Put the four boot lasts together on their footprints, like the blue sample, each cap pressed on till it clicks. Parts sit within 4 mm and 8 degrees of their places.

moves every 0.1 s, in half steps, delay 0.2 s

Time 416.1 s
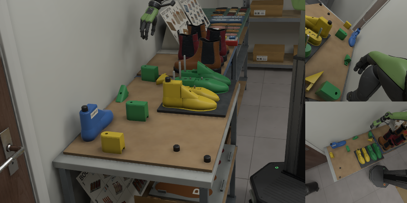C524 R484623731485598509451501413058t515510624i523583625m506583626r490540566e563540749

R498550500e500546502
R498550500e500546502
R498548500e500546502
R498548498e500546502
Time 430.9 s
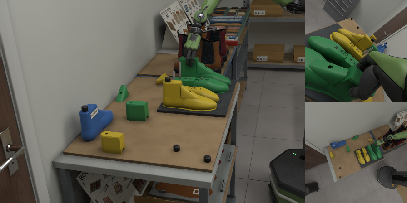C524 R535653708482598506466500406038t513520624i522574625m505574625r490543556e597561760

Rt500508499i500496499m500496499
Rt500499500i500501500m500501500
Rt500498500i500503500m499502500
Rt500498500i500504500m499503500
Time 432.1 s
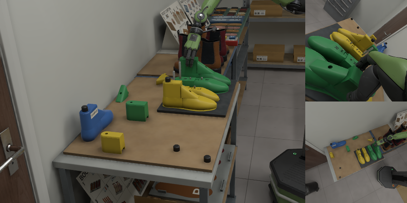C524 R535653708482598506466500406058t515510624i524583625m506583626r490541564e598561760

hold
R500488500e500488500
R500470500e500472500
R502454500e500458502
R504446499e501452504
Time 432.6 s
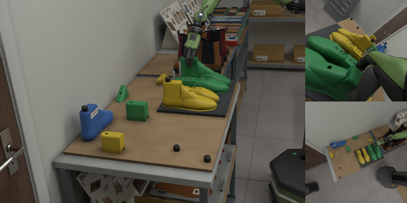C524 R535650708482598506466500406058t515510624i524583625m507583626r490541566e598558760

R502444502e501452504
R500448502e500454502
R500458502e500456498
R502474500502502500500e497466496
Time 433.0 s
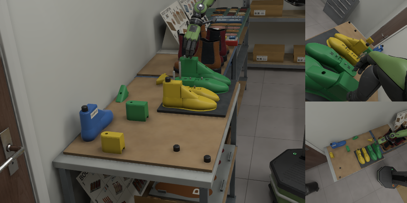C524 R535639708482598505467499406058t515510624i524583625m507583626r490541566e598548761

hold
hold
hold
hold
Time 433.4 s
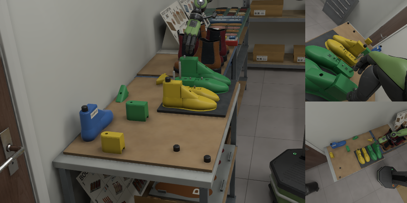C524 R535635708482598506466500406058t515510624i524583625m507583626r490541566e597543760

hold
B503500500
B512500500
B526500500
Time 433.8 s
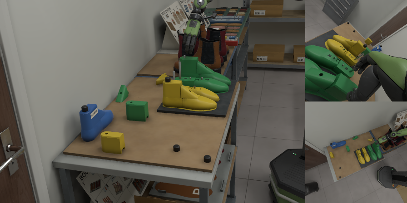C524 R535635708482598506466500406058t515510624i524583625m507583626r490541566e597543760

B541500499
B552500499
B559500499
B561500499
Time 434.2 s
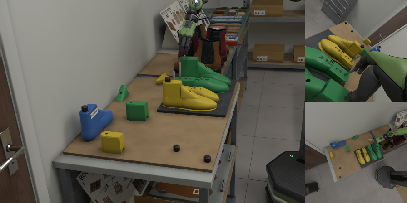C524 R524635698482598506466500406058t515510624i524583625m507583626r490541566e586543750

B560500499
R502498502 B555500499
B546500499
B534500499
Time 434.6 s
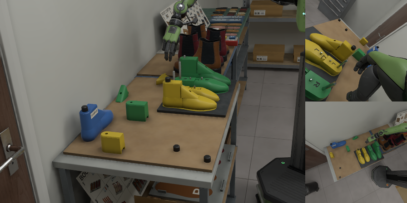C524 R505635681482598506466500406058t515510624i524583625m507583626r490541566e568543733

B519500500
hold
hold
hold
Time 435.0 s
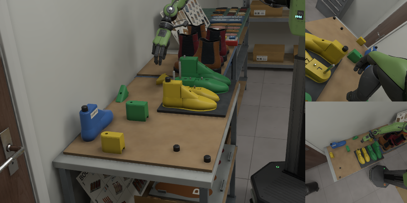C524 R498636674483598507465500406058t515510624i524583625m507583626r490541566e561543727

hold
hold
hold
hold
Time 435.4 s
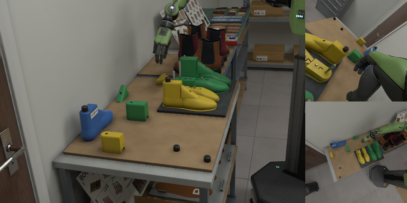C524 R498635675482598506465500406058t515510624i524583625m507583626r490541566e561543727

hold
R490508522497508496500t500493500i500507500m500508500
R476518545497514493500t500485500i500516500m500516500
R470524565494520489500t500483500i500517500m500518500
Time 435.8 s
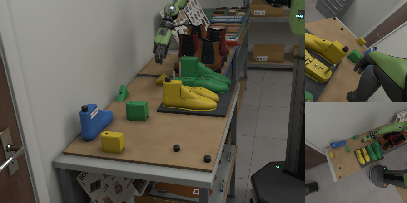C524 R498636676483598506464500407061t515509624i524585625m507585626r490541566e561544728

R470524575494524489500
R473524581494524489500
R475524580494524491500
R479526581494524491500
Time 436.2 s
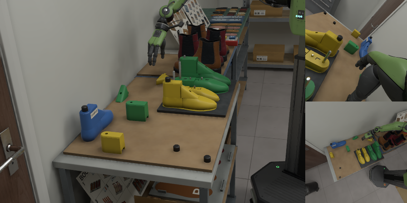C524 R491641694493600503448499415095t515492624i524602625m507602626r490541566e560551735

R483526579496524491500
R488520563497518493500
R494512542499512494500
R498504519
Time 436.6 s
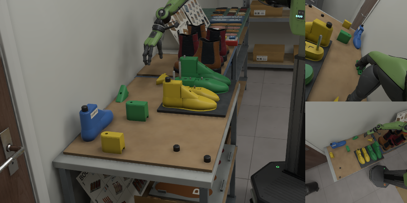C524 R489646707499600500436499423095t515492624i524602625m507602626r490541566e561558742

R499500504500502500500
hold
hold
R500502500
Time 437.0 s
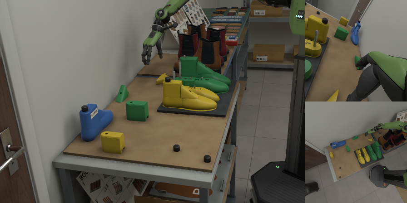C524 R488646710500600500434500425095t515492624i524602625m507602626r490541566e562559743

R502510498e500508500
R502524498e500524500
R500538500e500538498
R498550500e500544498
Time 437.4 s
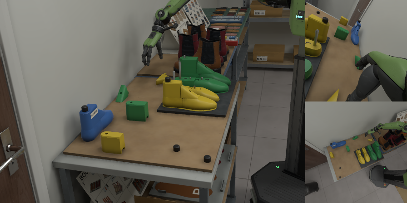C524 R489649710500600500434500425095t515492624i524602625m507602626r490541566e562561743

R498556500e500548498
R500552498e500546498
R500548498e500546498
R498548498e500546498
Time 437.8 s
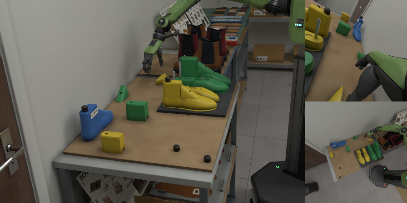C524 R489660710500600500434500425095t515492624i524602625m507602626r490541566e562571742

R498546500e500544498
R498536500e500544500
R498520498e500528500
hold
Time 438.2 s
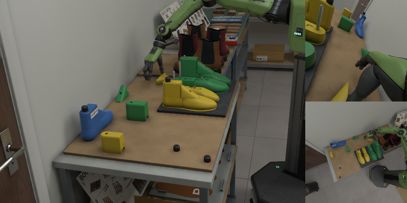C524 R489669710500600500434500425095t515492624i524602625m507602626r490541566e562581742

R502500500
hold
hold
hold
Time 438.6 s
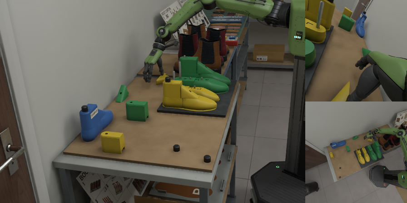C524 R488670710500600500434500425096t515491624i524602625m507602626r490541566e562582742

R500500500
R496500501500500502500
R490500502503502504500
R487498505503502506500
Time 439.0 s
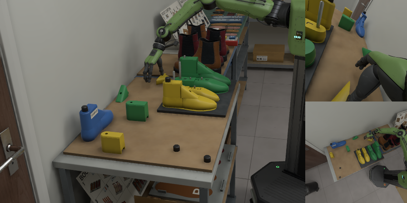C524 R488670710499600500434500425096t515491624i524602625m507602626r490541566e561582742

R487498507503502506500
R489500506503502506500
R489500506503504507500
R487500507503504507500
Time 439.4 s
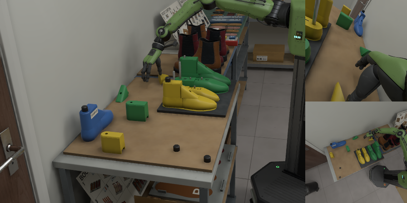C524 R485669711496600503433499426096t515491624i524602625m507602626r490541566e561582741

R489502506505502507500
R487504507505502507500
R489504506505504507500
R489506506505504507500
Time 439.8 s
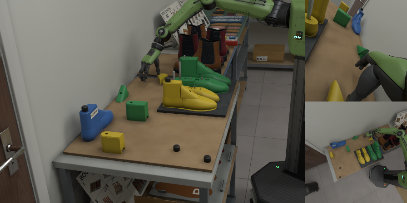C524 R482669712491599506431498427096t516492624i524602625m507602626r490541566e561582741

R489510508505504507500t498500500
R489512508505504507500
R490512510505504507500
R488510511505504507500
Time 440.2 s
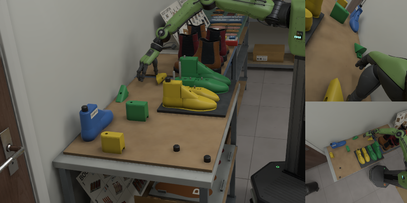C524 R479670714487598511429499429096t513490623i524602625m507602626r490541566e560582738

R488508511505504507500t503503501
R488504511505504507500t505502501
R487500509505504507500t505501501
R485500509505506507500t505500501
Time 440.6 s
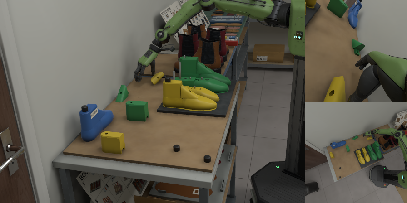C524 R475671716482597517427499432095t513493624i524602625m507602626r490541566e559583736

R485500507505506507500
R491498504t500499500
R496498501
hold
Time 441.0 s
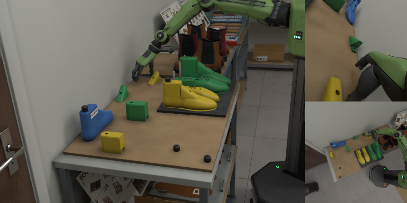C524 R473671718480596520425498434094t516493624i524602625m507602626r490541566e558583735

hold
Rt499500500
R500494500
R502486500e500486502
R502474500e500474502
R502464500e500464502
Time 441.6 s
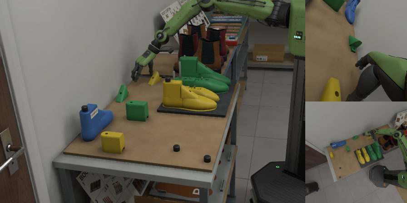C524 R473670718479596520425498434096t515491624i524602625m507602626r490541566e558582734

R500454500e500458502
R502446500e503454504
R502442500e503452506
R502446500e503452504
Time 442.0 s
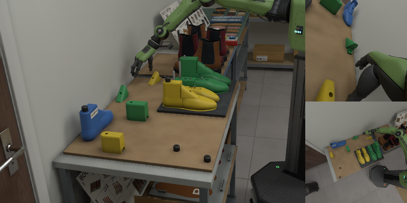C524 R473662718479596520425498434096t515492624i524602625m507602626r490541566e558573735

R502448500e500454502
R504452497e500454502
R504452497e500454502
R504454499e500454500
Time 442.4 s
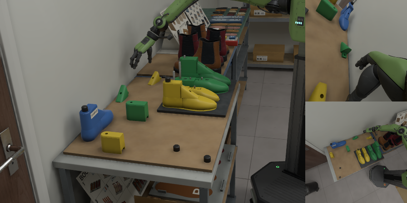C524 R472651718479596519426497433096t515492624i524602625m507602626r490541566e558563735

R502450500e500454502
R502450500e500454502
R502450500e500454502
R502452500e500454502
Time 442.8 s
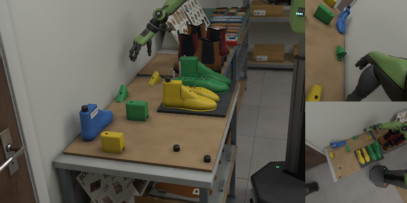C524 R473641718479596519426497433096t515492624i524602625m507602626r490541566e558553735

R502452500e500454502
R502450500e500454502
R504452499e500454502
R504452499e500454502
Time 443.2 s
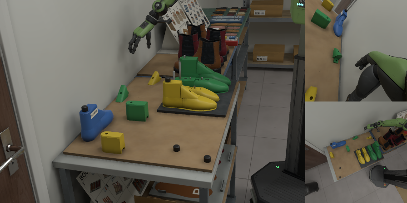C524 R472631718479596519426497433096t515492624i524602625m507602626r490541566e558543735

R502452500e500454502
R502450500e500454502
R502456500e500454500
R502464500e499458496
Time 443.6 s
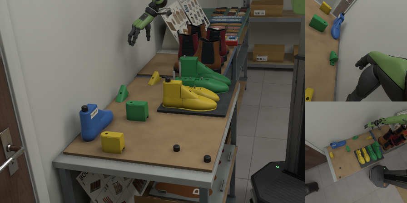C524 R473621718479596519426497433096t515492624i524602625m507602626r490541566e558533735

R502476500e499470496
R502488500
R500498500
hold
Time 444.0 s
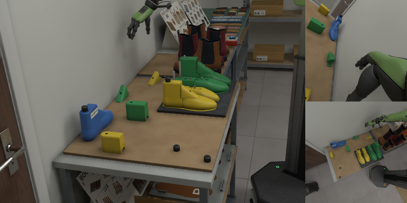C524 R473615718479596520425498434096t515492624i524602625m507602626r490541566e558527735

hold
hold
hold
B500500506
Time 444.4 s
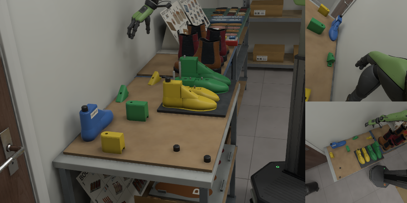C524 R473615718479596520425498434096t515492624i524602625m507602626r490541566e558527735

B500500521
R499498496 B500500540
B500500552
B500500553
R501500496 B500500541
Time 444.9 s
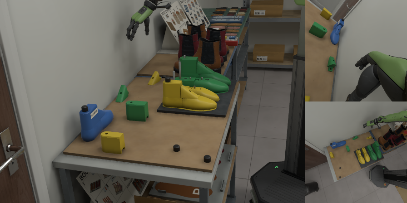C524 R471615702478596518430498428096t515492624i524602625m507602626r490541566e554527723

B500500523
R502498508
R500498510
hold
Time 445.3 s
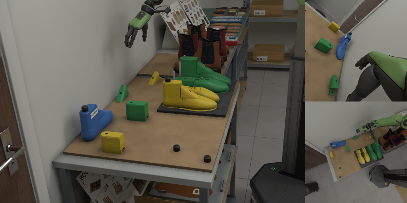C524 R471615679476596517438498421096t515492624i524602625m507602626r490541566e552527712

hold
hold
hold
hold
